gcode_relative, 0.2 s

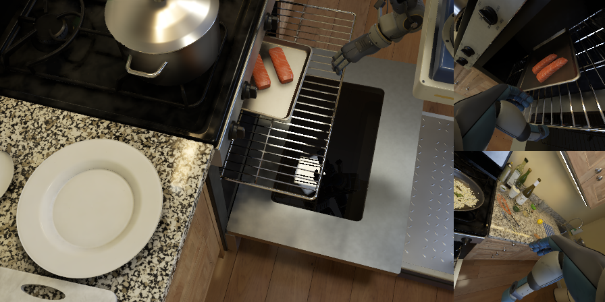R 453 -388 612, 0 0 -100, 74 -67 0, 81, tips 13 -10 103, 18 89 104, 3 90 105, -11 90 102. L 421 -83 79, 15 -6 -99, -78 -62 -8, 48, tips 12 -9 104, 18 -69 105, 3 -70 105, -11 -70 102. Camera 446 755 1179, 18 -41 -90, -96 -28 -6

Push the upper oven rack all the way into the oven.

T2 G91 G1 X-39.9 Y0.1 Z-19.2 A-1.8 B1.4 C3.5 S48.1
